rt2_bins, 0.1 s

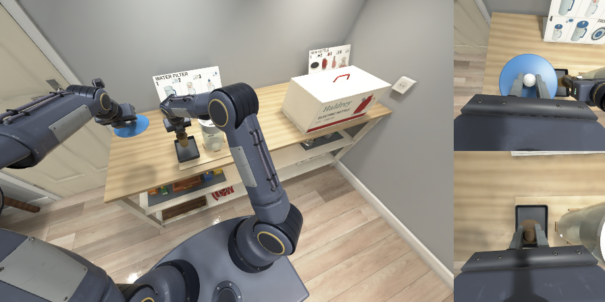R 638 -63 167, 37 -1 -93, -2 -100 0, 23. L 633 114 307, 58 -9 -81, -15 -99 0, 25. Camera 41 -33 715, 55 -27 -79, -44 -90 0

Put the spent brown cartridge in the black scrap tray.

0 128 129 120 128 128 128 255 128 128 128 128 128 128 255
